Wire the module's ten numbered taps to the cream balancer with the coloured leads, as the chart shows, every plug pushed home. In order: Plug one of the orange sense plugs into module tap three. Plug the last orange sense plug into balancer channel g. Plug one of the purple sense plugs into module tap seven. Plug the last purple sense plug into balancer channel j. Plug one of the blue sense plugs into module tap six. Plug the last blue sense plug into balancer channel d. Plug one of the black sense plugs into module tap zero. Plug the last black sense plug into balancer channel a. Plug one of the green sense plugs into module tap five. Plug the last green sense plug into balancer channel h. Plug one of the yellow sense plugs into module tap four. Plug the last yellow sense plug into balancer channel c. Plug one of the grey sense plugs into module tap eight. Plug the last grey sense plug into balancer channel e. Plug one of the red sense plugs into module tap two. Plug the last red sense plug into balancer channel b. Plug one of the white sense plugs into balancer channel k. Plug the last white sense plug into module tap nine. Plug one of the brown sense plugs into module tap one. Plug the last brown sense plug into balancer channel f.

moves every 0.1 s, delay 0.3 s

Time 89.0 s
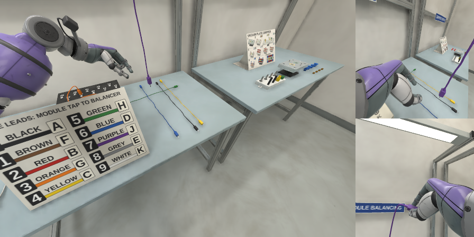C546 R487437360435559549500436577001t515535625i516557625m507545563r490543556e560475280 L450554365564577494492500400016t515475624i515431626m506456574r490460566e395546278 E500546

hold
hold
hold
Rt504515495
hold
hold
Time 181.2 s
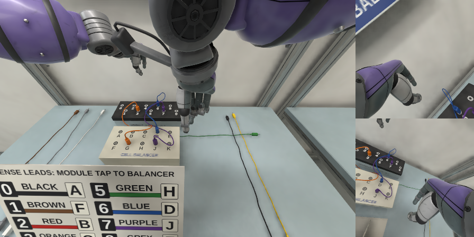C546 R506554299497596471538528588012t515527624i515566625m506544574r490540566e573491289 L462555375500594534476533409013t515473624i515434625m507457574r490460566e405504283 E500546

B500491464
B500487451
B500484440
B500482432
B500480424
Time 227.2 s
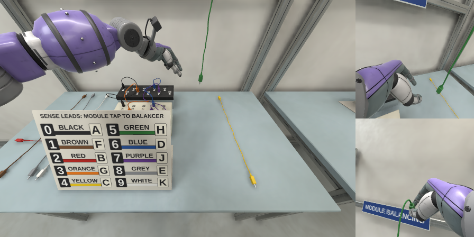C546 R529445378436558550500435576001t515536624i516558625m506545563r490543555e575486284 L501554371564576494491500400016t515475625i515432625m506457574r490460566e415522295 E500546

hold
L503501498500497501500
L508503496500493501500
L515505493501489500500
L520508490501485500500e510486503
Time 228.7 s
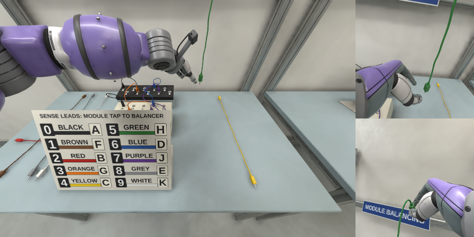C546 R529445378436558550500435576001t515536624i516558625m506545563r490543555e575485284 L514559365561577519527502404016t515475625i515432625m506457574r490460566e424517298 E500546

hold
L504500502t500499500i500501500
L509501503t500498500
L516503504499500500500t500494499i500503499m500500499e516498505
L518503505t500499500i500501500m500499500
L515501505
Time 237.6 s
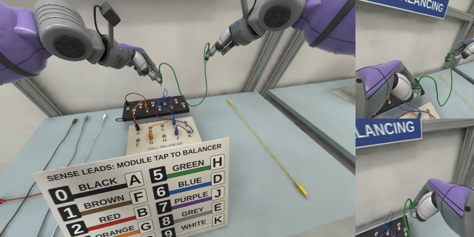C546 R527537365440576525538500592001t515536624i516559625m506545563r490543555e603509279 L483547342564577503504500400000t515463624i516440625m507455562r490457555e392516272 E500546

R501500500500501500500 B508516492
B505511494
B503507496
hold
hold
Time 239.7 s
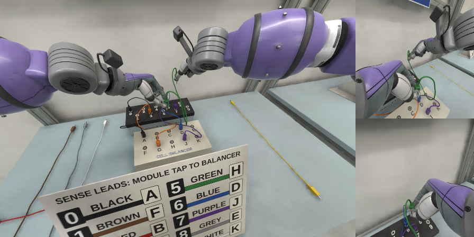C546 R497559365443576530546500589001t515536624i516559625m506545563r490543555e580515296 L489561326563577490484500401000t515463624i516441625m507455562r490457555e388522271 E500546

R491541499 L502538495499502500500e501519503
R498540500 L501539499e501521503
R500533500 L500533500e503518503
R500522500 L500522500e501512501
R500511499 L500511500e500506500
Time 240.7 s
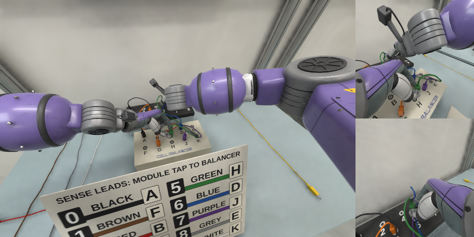C546 R482589364444577532550500586001t515536624i516559625m506545563r490543555e564532303 L492587317562577483474500404001t515463624i516441625m507455562r490457555e388535272 E500546

R500492501 L499507500
R500485501 L499514500
R503482499 L499515500
R507486497 L500511500
R511495497 L500508500
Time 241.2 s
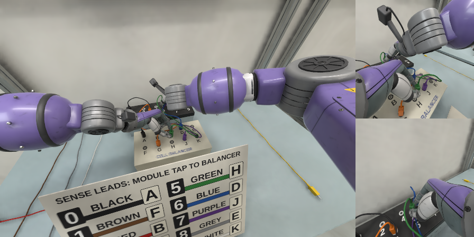C546 R482588364444577532550500586001t515536624i516559625m506545563r490543555e564531303 L492588317562577483474500403001t515463624i516441625m507455562r490457555e388535272 E500546

R512505497 L500507500
R508515498 L500505500
R503521499 L500504500
R500523500
R499520500
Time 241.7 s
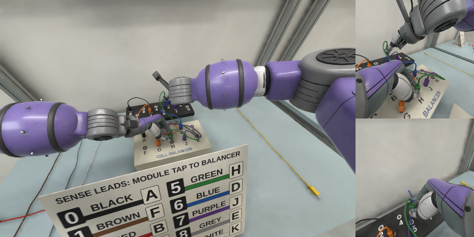C546 R486584363444577532550500586001t515536624i516559625m506545563r490543555e568529302 L492594317562577483474500403001t515463624i516441625m507455562r490457555e389539272 E500546

R496514501
R493508502
R490504503
R490501503
R492501502
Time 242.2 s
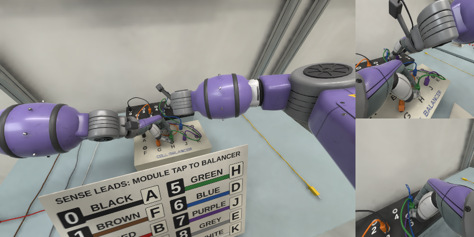C546 R486594363444577532550500586001t515536624i516559625m506545563r490543555e567535302 L492594318562577483474500403001t515463624i516441625m507455562r490457555e389539272 E500546

R495501501
R498503500 L500501500
R500504500
R501506500
R500505501
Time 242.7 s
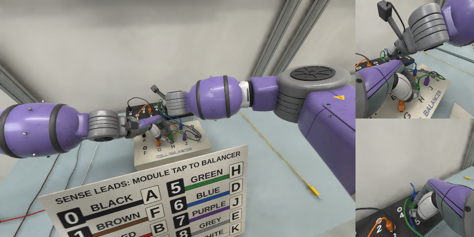C546 R482595364444577532550500586001t515536624i516559625m506545563r490543555e563536303 L492594317562577483474500403001t515463624i516441625m507455562r490457555e389539272 E500546

hold
R500503500
hold
hold
Rt501515495i503484494
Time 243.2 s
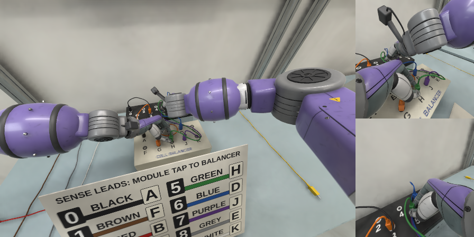C546 R482597365444576532550500586001t516536624i516558625m506545563r490543555e563537303 L492594318562577483474500403001t515463624i516441625m507455562r490457555e389539273 E500546

Rt502524490i504476489r500500501
R500504500t503525489i505475488e498498501
R500506500t503526489
R499506500i503475488
R499506499
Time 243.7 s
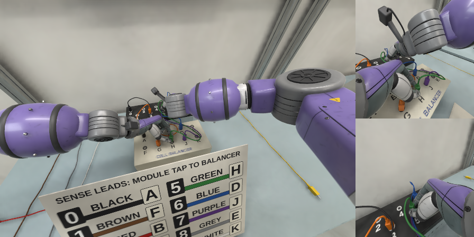C546 R482597364444576532550500586000t516536624i517558625m506545563r490543556e563538303 L492594318562577483474500403001t515463624i516441625m507455562r490457555e389539273 E500546

hold
hold
hold
R499503500 L500503500t502479492i503519493m500500501r500500501
L500506500t503474488i505524489
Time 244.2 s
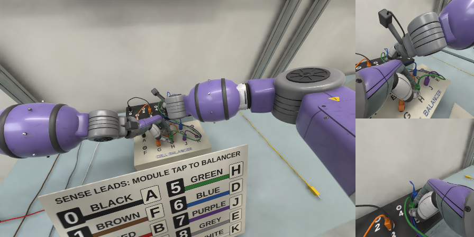C546 R482597364444576533550500586000t516537624i516558625m506545563r490543556e563537303 L492594317562577483474500403001t515463624i516441625m507455562r490457555e389539272 E500546

R499504499 L499507499t503474488i505525489
R498505498 L499507498
R498506499 L501505499r500500499
R498506501 L502505500500500500500
R500506501 L501504501
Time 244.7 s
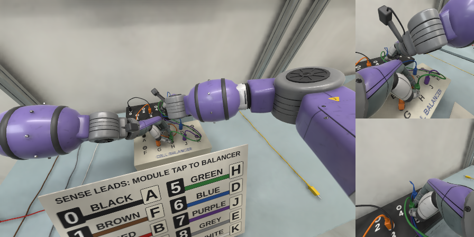C546 R482598364444576533551500586000t516537624i516558625m506545563r490543556e563537303 L491596317562577483474500403000t515462623i516440625m507455563r490457556e389540272 E500546

R501506501 L499504502
R501506500 L498505501
R501507499 L498505500
R500509499 L499507499
R499512499 L500509499
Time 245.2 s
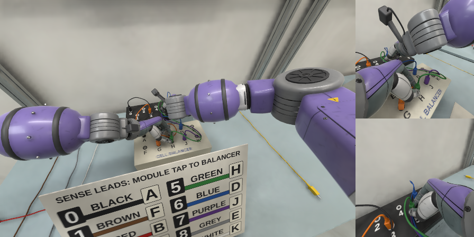C546 R482598365444576533550500586000t517537624i516558625m506545563r490543556e563538303 L491596318562577484474501404000t516462623i516440625m507455563r490457555e389541272 E500546

R498515499 L500511499
R499517499 L499513500
hold
L499509500
R498514500
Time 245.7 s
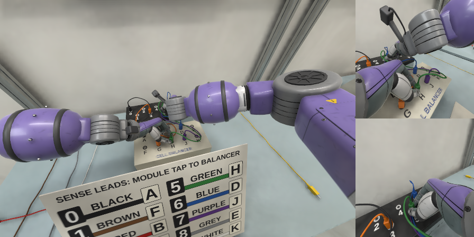C546 R482599365444576534551499586000t519537624i516558625m506545563r490543556e563538303 L491598318562577484474501404000t516461623i516440625m507455563r490457555e389542272 E500546

hold
hold
R499507500 L499504501
R500502500r500500499 L499501502
R499501500t497518493i503482493m500500502r500499502 L499500502
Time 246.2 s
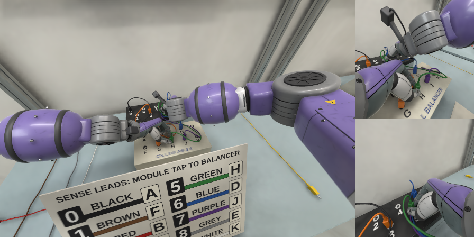C546 R482599365444576534551499586000t521537624i516557624m506545563r490543556e563539303 L491598318562577484474502404000t517461623i516440625m507455563r490457555e389542272 E500546

Rt496505498i501495498m500499507r500498506
Rt495495501i499505501m500500507r500499507 L499501501
Rt495493501i498506501m500499508r500499506
Rt496493501i499506501r500499505
Rt499496500i499505500m500499504r500499503
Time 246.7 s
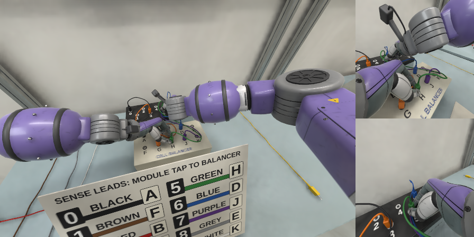C546 R482598364444576533550500586002t518535624i516559625m507544568r490541561e563538303 L491597317562577483474500404000t516462623i516440625m507455563r490457555e389542272 E500546

Rt500499500m499500503
Ri499504500
R500498501m500501500
R499495501t500504500i499500501
R499495501t500506500i500497501
Ri500496500
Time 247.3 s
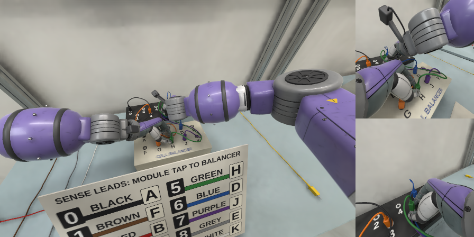C546 R482599364444577532550500586009t515529624i515564625m506543575r490540566e563538303 L492597317562577483474500404000t516462623i516440625m507455563r490457555e389542272 E500546

R499501500t500505500i501493500
Rt500505500i501493500
Rt501505498i501494498
Rt502518494i503482493m500500498r500500498
Rt503528489i505472488m500500497r500500497
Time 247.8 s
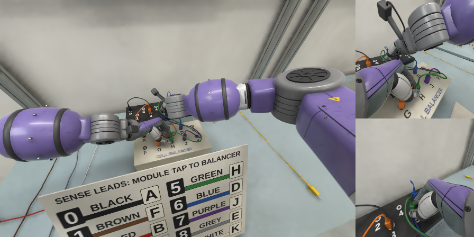C546 R482597364444577532550500586003t515535625i515561626m506544574r490540566e563537303 L491597317562577483474500404000t516462623i516440625m507455563r490457555e389542272 E500546

Rt504531487i506470486m500500497r500500497
Rt503530487m500500497r500500497
Rm500500497r500500497
Rm500500497r500500497
hold
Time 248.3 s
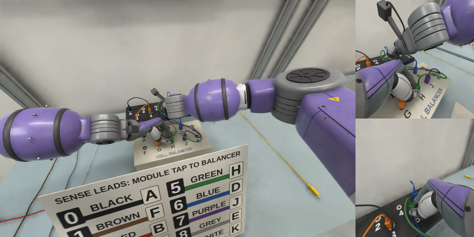C546 R482597364444577532550500586000t515537625i516558626m506544571r490540563e563537303 L491597317562577483474500404000t516462623i516440625m507455563r490457555e389542272 E500546

Rm500500497r500501497
hold
hold
R500501500m500500497r500501498
R500502499
R499504499
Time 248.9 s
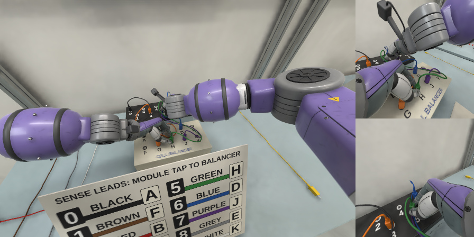C546 R482597364444577532550500586000t515537625i516558626m507544566r490541558e563537303 L491597317562577483474500404000t516462623i516440625m507455563r490457555e389542272 E500546

R499505499
R498505501
R499505502
R500505501
R502505500
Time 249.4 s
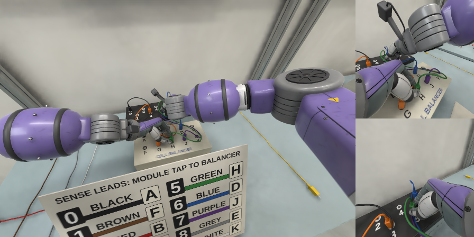C546 R482598364444576533550500586000t515537625i516558626m507544564r490542556e563538303 L491597318562577483474500404000t516462623i516440625m507455563r490457555e389542272 E500546

R501506499
R500507499
R499510499
R499513499
R499516499
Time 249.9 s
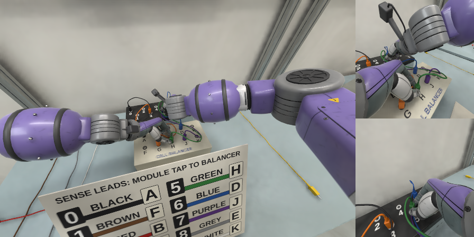C546 R482598364444576533550500586000t516537625i516558626m507544564r490542556e563538303 L491597318562577483474500404000t516462623i516440625m507455563r490457555e389542272 E500546

R499517499
hold
R498511500
hold
hold
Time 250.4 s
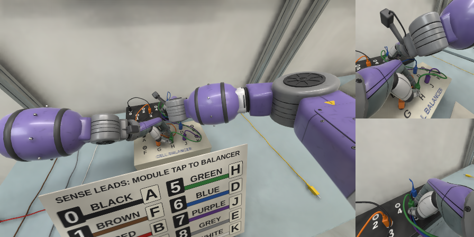C546 R482600364444576533550499586000t519537625i516557626m507544564r490542556e563540303 L491597318562577483474500404000t516462623i516440625m507455563r490457555e389542272 E500546

hold
R499504500
R500500500t500529487m500501499r500501500
R500499500t499521491i504480491m500500502r500500502
Rt497505497i501495497m500497504r500499505
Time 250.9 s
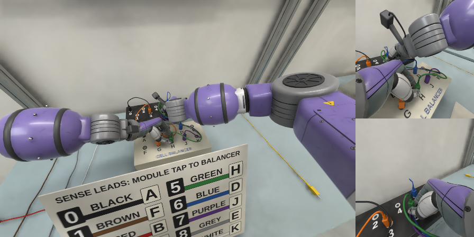C546 R482600364444576533550499586000t519537625i516556625m507544564r490542556e563540303 L491597318562577483474500404000t516462623i516440625m507455563r490457555e389542272 E500546

Rt496494499i499506499m500499506r500500507
Rt497493500i499507500m500500505r500499506
Rt497494500i499507501m500500504r500499505
R500500500t498495500i499506501m500500502
R499496501i499505501m499500502
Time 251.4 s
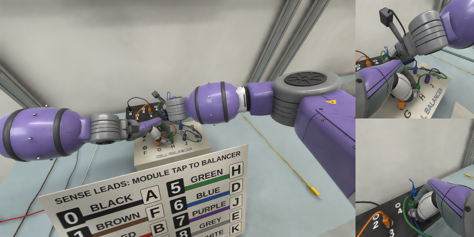C546 R482600364444577532550500586003t516533624i516560625m507543568r490542562e563539303 L491597317562577483474500404000t516462623i516440625m507455563r490457555e389542272 E500546

R499492502t500503500i500501501m499501503
R499493502t500505500i500497500
Rt501505500i501494500
Rt500504500i500494500m500500501
Rt500504500i500495500
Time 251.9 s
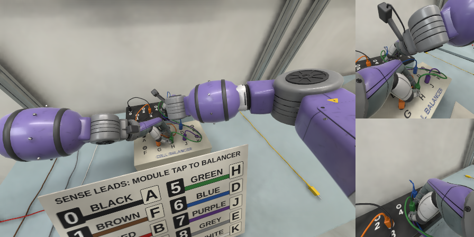C546 R482598364444577532550500586007t515531624i515563626m506544573r490541566e563538303 L491597317562577483474500404000t516462623i516440625m507455563r490457555e389542272 E500546

Rt500504500i500500499
Rt501510497i502488496m500500499r500500499
Rt502520492i504477491m500500497r500500497
Rt504528488i506469486
Rm500500497r500500497
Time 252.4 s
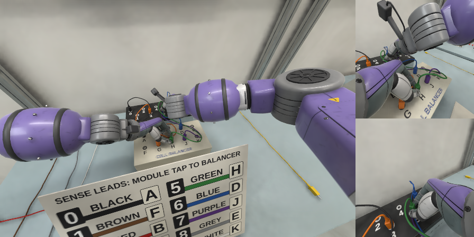C546 R482597364444577532550500586002t515535625i516560626m506544574r490541566e563538303 L491597317562577483474500404000t516462623i516440625m507455563r490457555e389542272 E500546

Rt504527488m500500497r500500497
Rm500500497
Rm500500497r500500497
hold
Rm500500497r500501497
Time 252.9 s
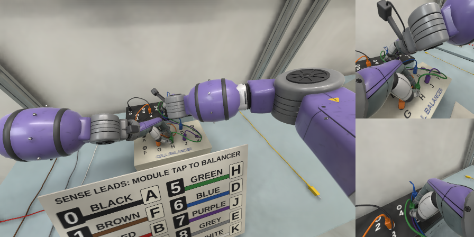C546 R482597364444577532550500586000t513536624i516557626m506544569r490541561e563538303 L491597317562577483474500404000t516462623i516440625m507455563r490457555e389542272 E500546

hold
Rm500500497r500501498
R500502499
R499504498m500501498r500501499
R499505499
R498505501
R499505502
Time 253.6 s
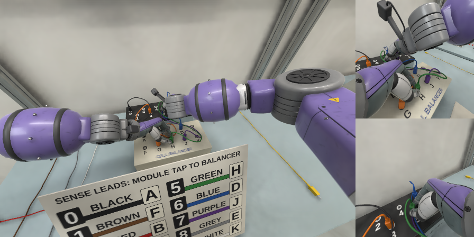C546 R482597364444576532550500586000t513536624i516557626m506544564r490542556e563538303 L491597317562577483474500404000t516462623i516440625m507455563r490457555e389542272 E500546

R500505501
R502505500
R501506499
R500508498
R499510499
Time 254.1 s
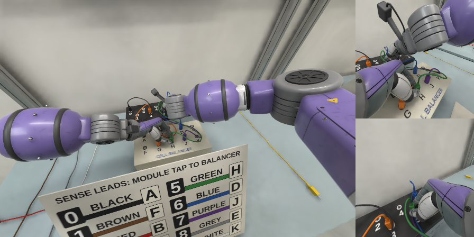C546 R482598364444576533550500586000t514536624i516557626m506545563r490543556e563538303 L491597318562577483474500404000t516462623i516440625m507455563r490457555e389542272 E500546

R499514499
R499517499
R499518499
hold
hold
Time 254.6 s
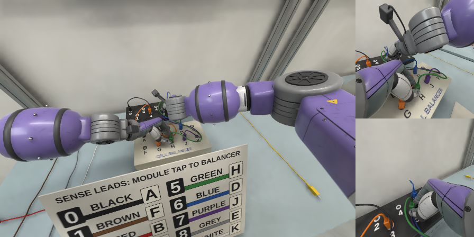C546 R482598365444576533551499586000t516536624i516557626m506545563r490543556e563539303 L491597318562577484474500404000t516462623i516440625m507455563r490457555e389542272 E500546

hold
hold
R499505499
R499501499 L499500501e501496501
R499501499 Lt501482493i503519492m500500502r500501503
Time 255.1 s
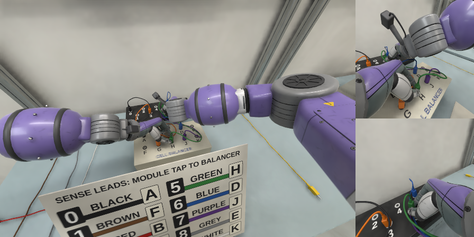C546 R482600364444576533551499586000t520536624i516557626m506545563r490543556e563540303 L491597318562577484474500404000t516462623i516440625m507455563r490457555e389542272 E500546

R499501499 Lt500497499i501506498m500503505r500503506
Lt499507501i499497500m499501509r500501507
Lt499508501i499496501r500500507
Lt499508501i499496501m500499505r500501505
Lt500504500m500500502r500501503
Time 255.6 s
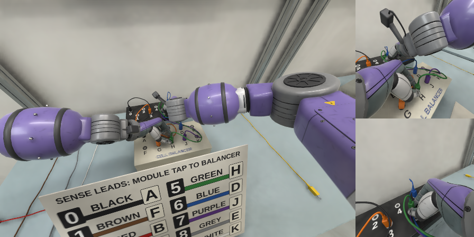C546 R483600364444576533551500586000t519536624i516557626m506545563r490543556e563540303 L491597318562577483474500404000t516463624i516440625m507457566r490459560e389541272 E500546

Lt500501500m500500502
hold
L502497500
L502495499t500497500i501504500
L502496499t500494500i501507500
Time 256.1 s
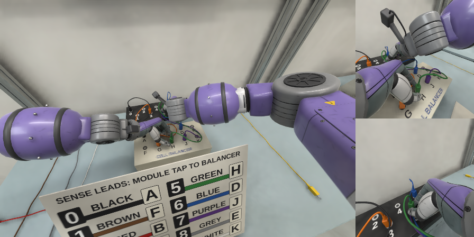C546 R483600364444576533551500586000t519536624i516557626m506545563r490543556e563540303 L491598318562577483474500403010t515471624i515436626m506457573r490460566e389541272 E500546

Li501507500
Lt500495500i500504499
Lt500495500i500502499
Lt500495499i501509498
Lt501485494i503519493m500500498r500500498
